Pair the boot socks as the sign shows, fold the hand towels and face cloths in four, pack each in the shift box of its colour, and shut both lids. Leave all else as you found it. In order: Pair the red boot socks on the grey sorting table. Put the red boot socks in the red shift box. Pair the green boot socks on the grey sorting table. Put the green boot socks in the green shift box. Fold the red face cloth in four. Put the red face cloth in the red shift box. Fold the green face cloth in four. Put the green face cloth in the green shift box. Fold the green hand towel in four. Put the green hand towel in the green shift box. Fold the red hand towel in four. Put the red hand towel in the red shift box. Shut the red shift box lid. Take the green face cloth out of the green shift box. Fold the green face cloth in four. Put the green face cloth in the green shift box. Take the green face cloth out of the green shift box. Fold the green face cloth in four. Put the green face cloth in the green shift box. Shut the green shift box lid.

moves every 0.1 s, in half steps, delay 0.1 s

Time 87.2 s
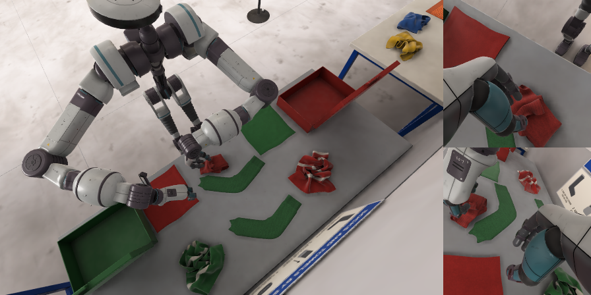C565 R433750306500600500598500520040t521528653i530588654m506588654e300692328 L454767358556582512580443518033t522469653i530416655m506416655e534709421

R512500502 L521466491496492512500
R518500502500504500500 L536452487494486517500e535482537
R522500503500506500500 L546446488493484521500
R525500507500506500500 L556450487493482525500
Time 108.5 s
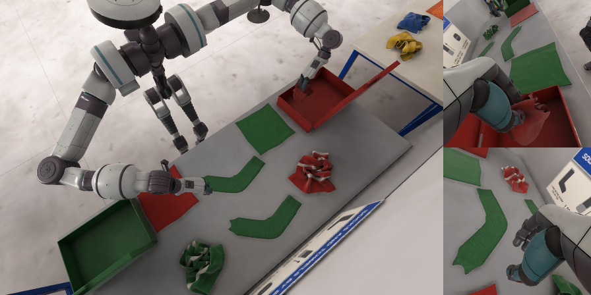C565 R452748314500600500600500503040t521528653i530588654m506588654e313697322 L597740461500600500562500579010t520458653i530430655m506425654e544666560

hold
hold
hold
L500512500
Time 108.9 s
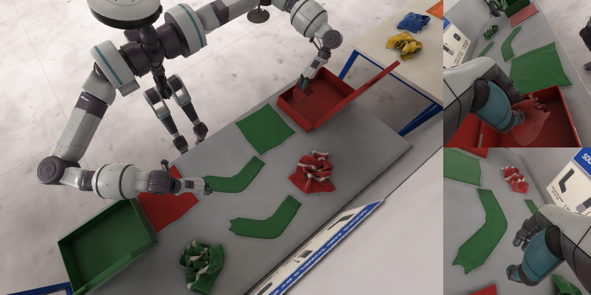C565 R452748314500600500600500503040t521528653i530588654m506588654e313697322 L597740461500600500562500579010t520458653i530430655m506425654e544666560

L500524502500502500500
L500536502
L500544502
L499548504500502500500
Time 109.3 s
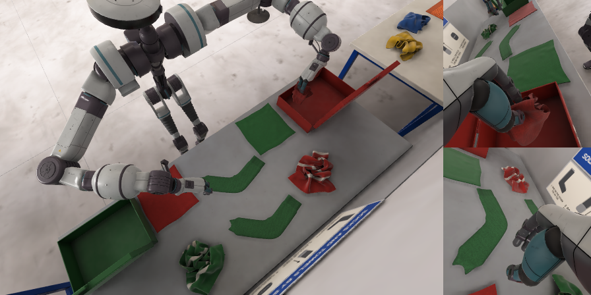C565 R452748314500600500600500503040t521528653i530588654m506588654e313697322 L597748461500600500562500578010t520458653i530430655m506425654e545667559

L499548504
L500548502
L498548502500502500500
L498546502
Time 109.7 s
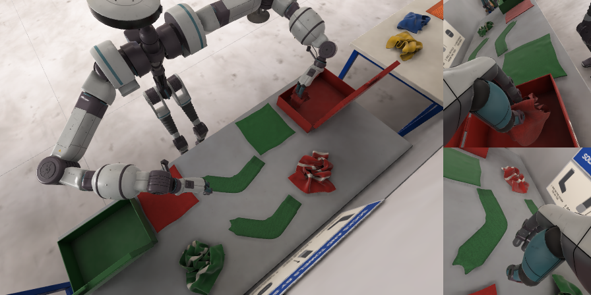C565 R452748314500600500600500503040t521528653i530588654m506588654e313697322 L597758462500600500563500577010t520458653i530430655m506425654e546670557

L500548502500502500500
L499548504
L498548502500502500500
L498548502500504500500
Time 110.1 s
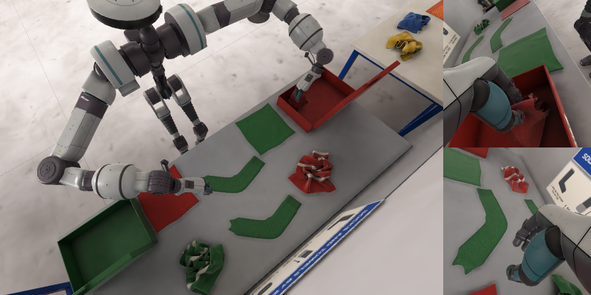C565 R452748314500600500600500503040t521528653i530588654m506588654e313696322 L597768463500600500564500576010t520458653i530430655m506425654e547674555

L498548502
L498542502500502500500
L498536502500502498500
L500528502500502498500
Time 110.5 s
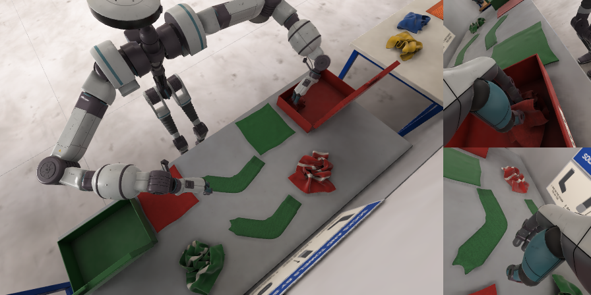C565 R452748314500600500600500503040t521528653i530588654m506588654e313696322 L596778463500600500566500575010t520458653i530430655m506426654e548678553

L500520502
L500512500
L500506500
hold
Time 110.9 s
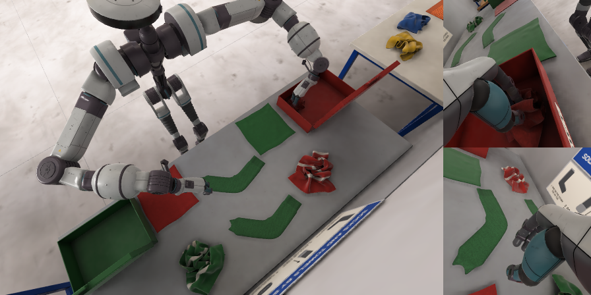C565 R452748314500600500600500503040t521528653i530588654m506588654e313696322 L596780463500600500567500575010t520458653i530430655m506426654e548679553

hold
hold
L500500500
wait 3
Lt502488497i499509497
Lt502495498i500501499m500497500
Lt501508500i500488500m499489501
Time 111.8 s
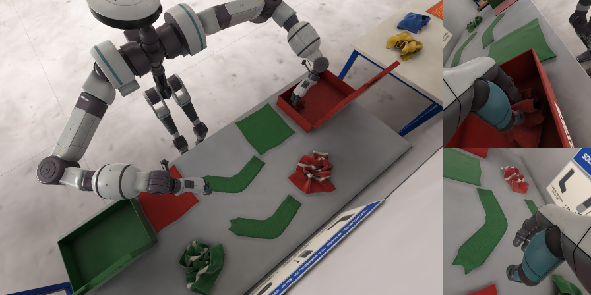C565 R452748314500600500600500503040t521528653i530588654m506588654e313697322 L596780463500600500567500575011t521459653i530430655m506425654e548678553

Lt501516501i500482500m499484501
Lt500517501i500480500m500485501
Lt500515500i500483499m500488500
Li500488500
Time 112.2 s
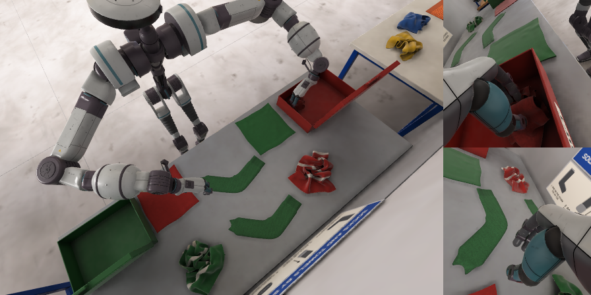C565 R452748314500600500600500503040t521528653i530588654m506588654e313697322 L596780463500600500567500575042t521473653i530411654m506410654e548679553

Lt500501500i500493500m500495500
Li500501500m500498500
Lt501491500m500501500
Lt501483497i500510499m500505499
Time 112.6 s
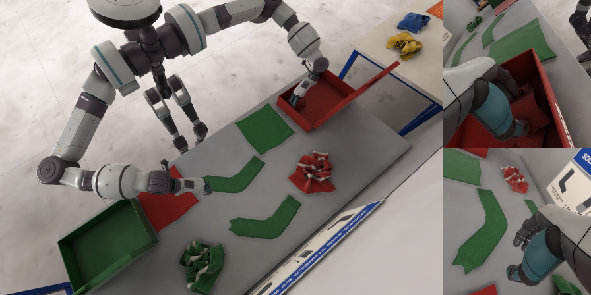C565 R452748314500600500600500503040t521528653i530588654m506588654e313697322 L596780463500600500566500575052t521477653i530404654m506404654e548679553

Lt502475494i500514498m500508498
Lt501478494i500513498m500508498
Lt500490498i500507499m500505499
L500500498t499501502i500501501m500503501
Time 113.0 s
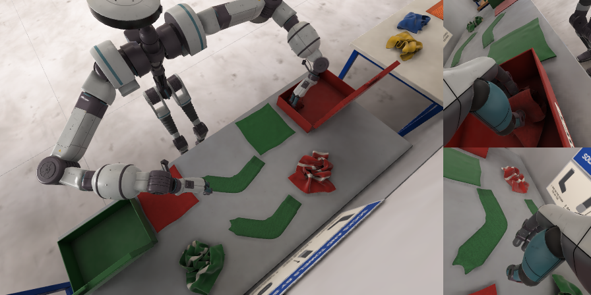C565 R452748314500600500600500503040t521528653i530588654m506588654e313697322 L596780463500600500566500575020t523454649i530416653m506412652e548679553

L500498498t499505503i500499501m500501501
L500496500t499505502m500501501
L500492500m500502500
L500490500t500503501m500502501
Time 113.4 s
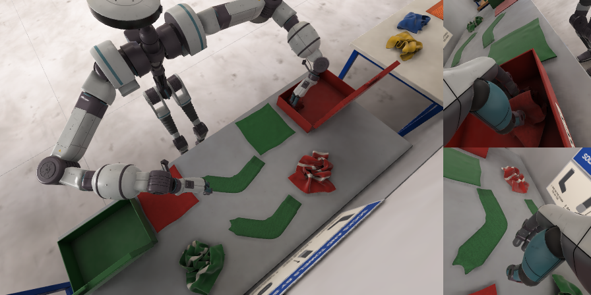C565 R452748314500600500600500503040t521528653i530588654m506588654e313697322 L596779463500600500566500575025t522460652i530415654m506413654e548678553

L500488500t500503501i500499501m500501501
L500486500t500503501
L500482500
L500482500
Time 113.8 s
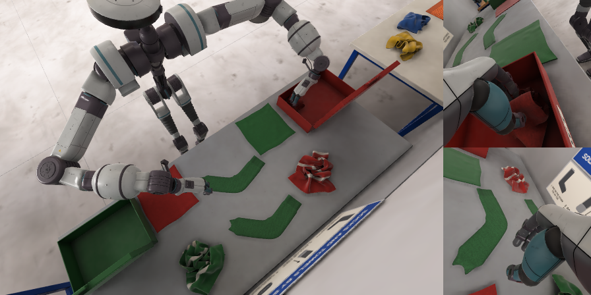C565 R452748314500600500600500503040t521528653i530588654m506588654e313697322 L596777463500600500566500575029t522463653i530414655m506414655e548677554

L500488500m500501500
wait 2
L500500500
hold
L500490500
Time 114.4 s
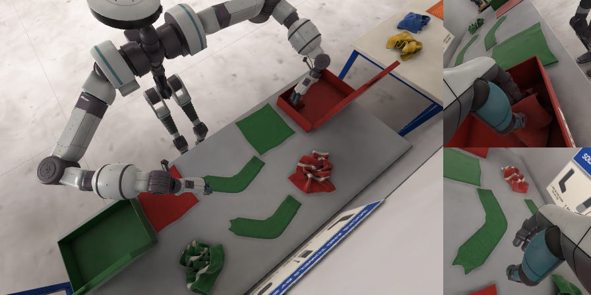C565 R452748314500600500600500503040t521528653i530588654m506588654e313697322 L596774463500600500567500575029t521464653i530414655m506415655e548676554

L500476500
L502460500
L504446501500498502500
L508438499t500507500i500499500m500498500
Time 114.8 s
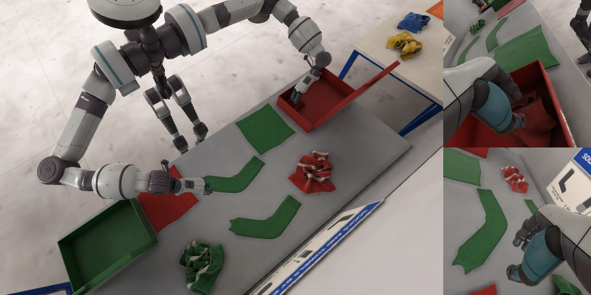C565 R452748314500600500600500503040t521528653i530588654m506588654e313697322 L596768463500600500566500575029t522464653i530414655m506415655e547673556

L510436497500498500500t500511500i500496500m500494500
L515440492500498500500i500495500m500494500
L522444487500496502500
L531450480
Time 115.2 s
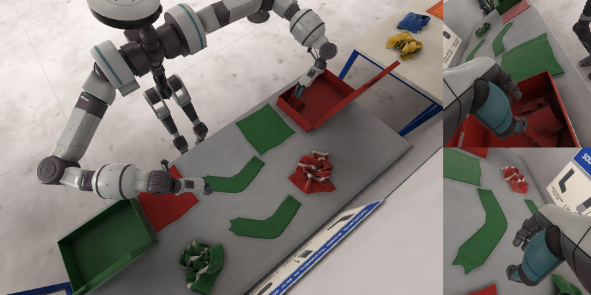C565 R452748314500600500600500503040t521528653i530588654m506588654e313697322 L599755462500600500565500576044t521474653i530410655m506410655e547671556

L536456474500498500500
L536462474
L534466474500496500500
L527476479
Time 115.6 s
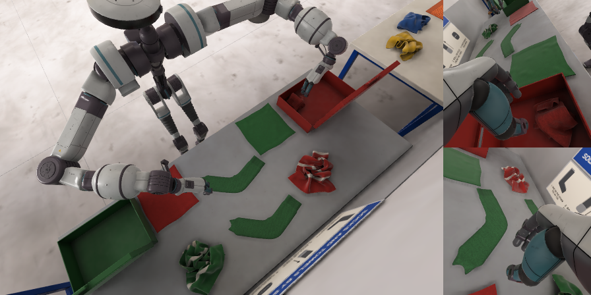C565 R452748314500600500600500503040t521528653i530588654m506588654e313697322 L606745457499600499564501577045t521475653i530409655m506409655e550676551

L520484485
L513492492
L504496497
hold
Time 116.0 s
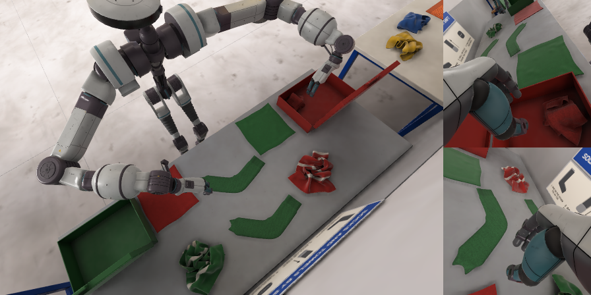C565 R452748314500600500600500503040t521528653i530588654m506588654e313697322 L610742454499600499563501578045t521475653i530409655m506409655e551679548

hold
Ri500501500 L496500497t500499501i500501500m500501500
R502500498500504500500t500501500i500500501 L481498489502496500500t500499500
R503500496500508500500t500506500i500497500m500499500 L462496479502490500500t500494499i500504499m500502499
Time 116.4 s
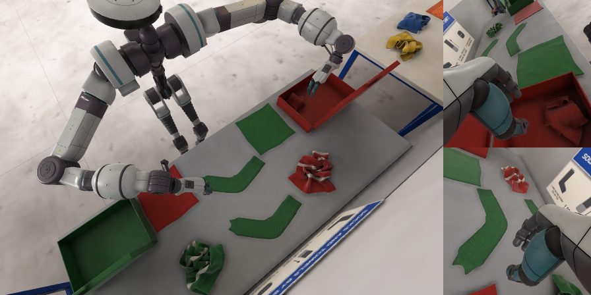C565 R452748314500600500600500502040t521528653i530589654m506588654e313697322 L610742453499600499562501578045t521474653i530409655m506409655e551678548

R505500495500510500500t500501500i500499500m501500500 L442494468500486498500t500498500i500502500m500502500
R505500493500514500500m500499500 L427492458498482498500t500497500i500502500
R507500491500516500500 L421492453498480500500t501493499i500505499m500503499
R509500491500514500500 L422494451498480500500t500501500i499500500m500501500
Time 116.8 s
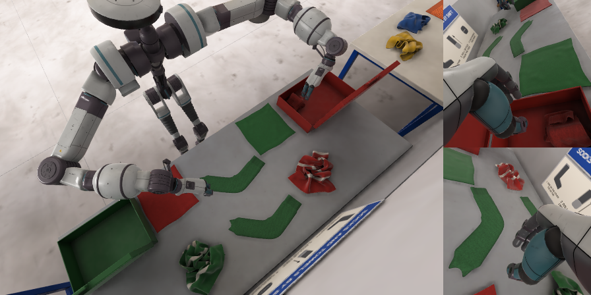C565 R454748312500600500600500492038t521529653i530588655m506588654e314697322 L595741445500600501551499586037t522470653i530413654m506412654e548672554

R511500489498514500500 L424496448498480500500i500499500
R514500488498516500500i500499500 L424498448500478502500m500499501
R514500488500516500500 L424498446498478502500
R514500486500516500500 L427498444498478500500
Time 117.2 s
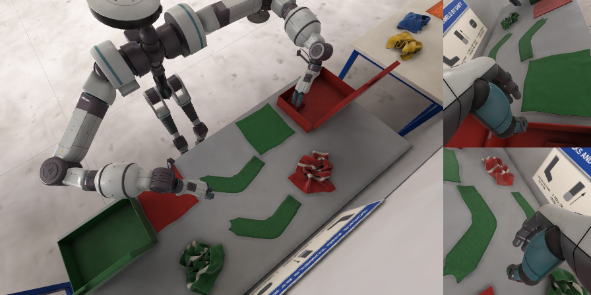C565 R456748310500600500598500481038t521529653i530587655m506587654e316698321 L579740434500600501537499593040t521472653i530412654m506412655e546669557

R514500486498520500500 L429498440498476500500
R516500486498522500500 L432500437498474500500
R516502484500522500500 L441502430498474500500
R518502482500522500500 L450504423498474500500
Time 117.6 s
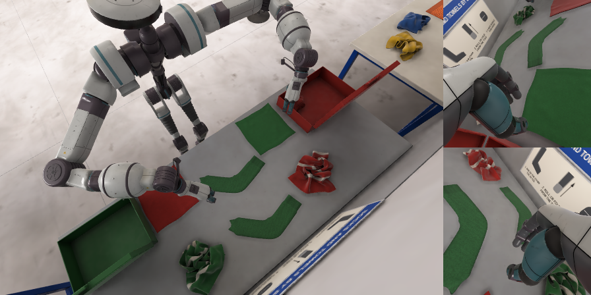C565 R459748307500600500595500468038t521529653i530587655m506587654e320700320 L566740422500600502522498598040t521472653i530412654m506412655e548673553

R518502482500522500500 L456504418498474500500e524542453
R520502483498522500500e525504493 L461502416498474500500e526546443
R518502482498522500500 L466500409498474498500
R518500482498522500500 L470504409498474498500
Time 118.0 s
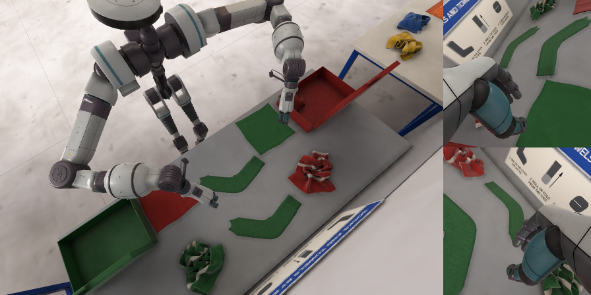C565 R463749303500600500588500452038t521529653i530587655m506587654e325701319 L557741405500600501503499600040t521472653i530412654m506412655e554684541

R520504485500520500500 L476506410498474498500
R523502481500522500500 L480504409498474498500
R523502479498524500500 L486506409498474498500
R523504479498524502500 L490508410498472498500
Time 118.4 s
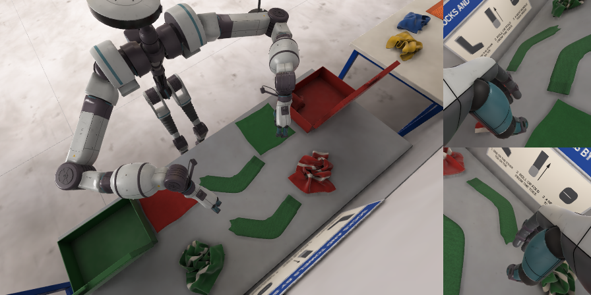C565 R468749300500600501579500438038t521529653i530587655m506587654e332704318 L552742386500600501484499599040t521472653i530412654m506412655e558697522

R525504479500526500500 L494508408498474498500
R525504477500528500500 L498510407500476498500
R525506479498530500500 L504512408500478498500e499536399
R525506477498530502500 L506514410500478498500e497530403
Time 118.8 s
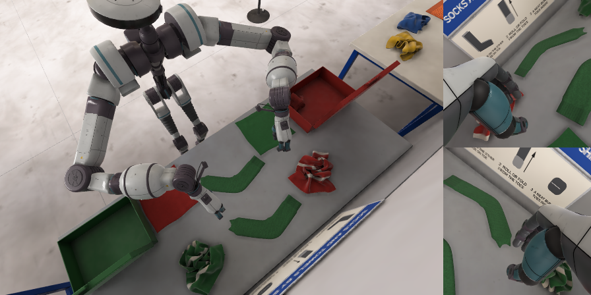C565 R473750295500600501565501424038t521529653i530587655m506587654e341707317 L551743366500600501465499594040t521472653i530412654m506412655e559707500

R525506479498528502500 L510514411498478498500e492528404
R525506479498528500500 L514518411498480498500e488526406
R525506479498526500500 L518516412500482498500
R523508479500526502500e547502498 L520520412500482498500
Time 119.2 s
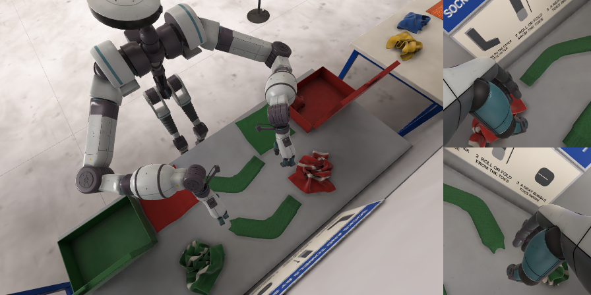C565 R479751289500600500545500411038t521529653i530587655m506587654e351709316 L554747344499600501450499587040t521472653i530412654m506412655e557712479

R523510479500526502500e547502498 L523522414500482498500
R525508479498526500500 L529522415498482498500
R525508481498526500500 L533522418498482498500
R525504481498524500500 L533522420498482498500
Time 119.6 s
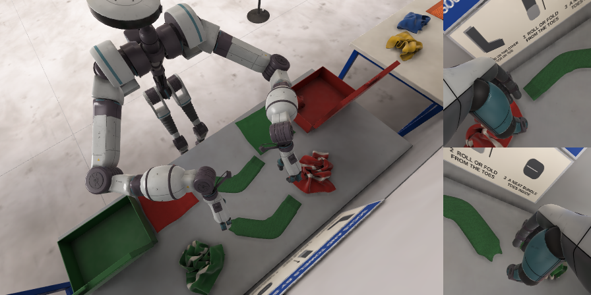C565 R484753285500600500529500404038t521529653i530587655m506587654e361710316 L559751328499600501440499580040t521472653i530412654m506412655e552715460

R521506481498522500500 L534520428500484498500
R516508484500518502500 L530518439500488498500e478494437
R514504488500514502500 L524514455498490498500e484492454
R509502493498510500500 L520510470498492498500
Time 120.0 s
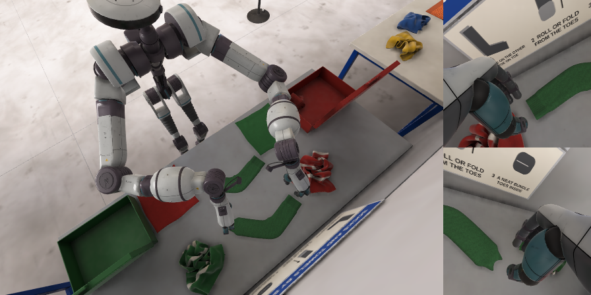C565 R488754281500600501514501401038t521529653i530587655m506587654e369711317 L565754313499600501432499573040t521472653i530412654m506412655e547714446

R504502499 L512506485
R500502500
R500498500500500500500
hold
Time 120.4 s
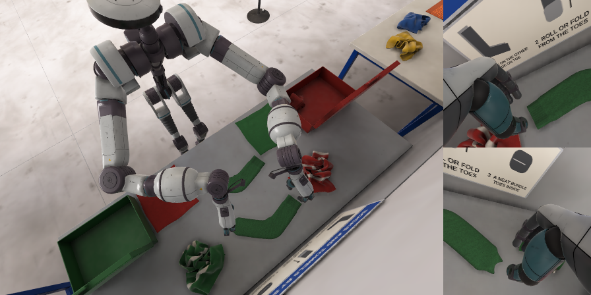C565 R489755281500600500511500401038t521529653i530587655m506587654e370712317 L568755310500600500430500571040t521472653i530412654m506412655e546714444

R500500500
hold
R502506498 L500506498
R509516495500502500500 L503514494
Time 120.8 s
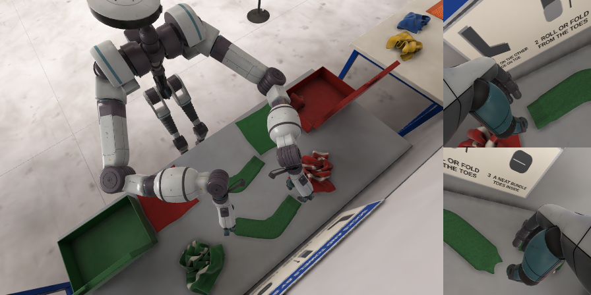C565 R489755281500600500511500401038t521529653i530587655m506587654e370712317 L568756310500600500430500571040t521472653i530412654m506412655e546714444

R517528492500506500500 L504526488500498498500
R522538489498508500500 L506536485
R524544489498508500500e531512508 L506544483498496500500
R522548489498510500500e531512508 L506544485498496500500
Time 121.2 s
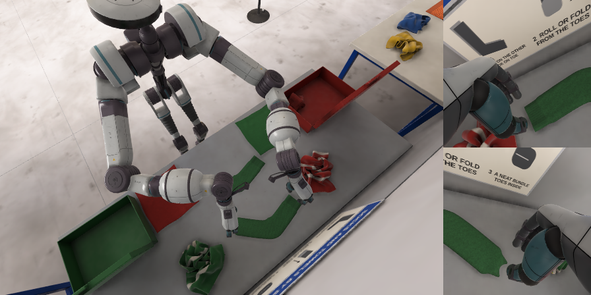C565 R493763279500600500506500400038t521529653i530587655m506587654e376715319 L569763308500600500429500570040t521472653i530412654m506412655e543717441

R519548490498510500500 L506544487498496498500
R515550492498510500500 L503548490498496498500
R513550494498508500500 L503552492
R511552495498508500500 L505552495498498498500
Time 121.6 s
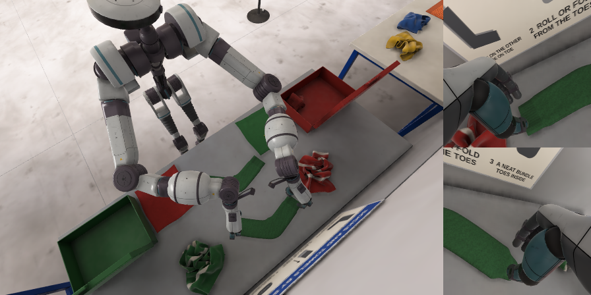C565 R497773277500600499499499400038t521529653i530587655m506587654e382719322 L570773305501600500427501568040t521472653i530412654m506412655e540721439

R508550497498506500500 L503548494498496498500e489514494
R504544497496504499500 L501544496e490512497
R503534496498504500500 L502536498e492510499
R502526500 L500528500
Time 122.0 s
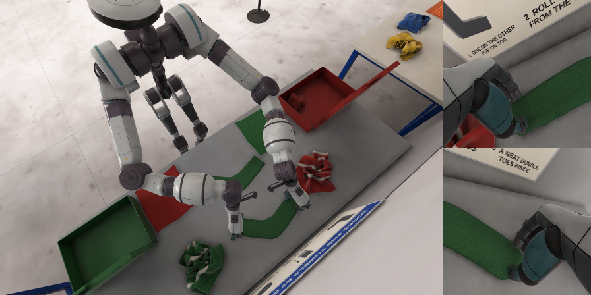C565 R498783276500600498495498400038t521529653i530587655m506587654e385723324 L570783304502600499426502567040t521472653i530412654m506412655e538723438

R502514500498502500500 L500514500498498500500
L500506500
hold
hold
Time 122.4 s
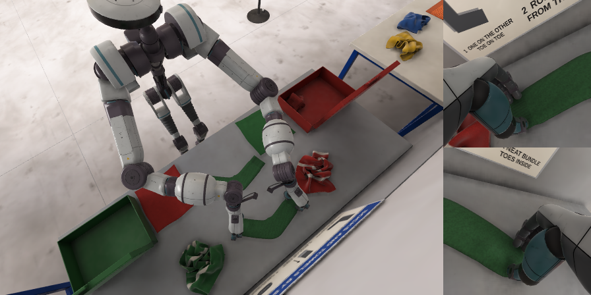C565 R498784276500600497494497400037t521529653i530587655m506587654e385723325 L570785304502600498425503566040t521472653i530412654m506412655e537724438

hold
hold
R500502500 L500502500
R500504500 L500504500
R500506500 L500506500
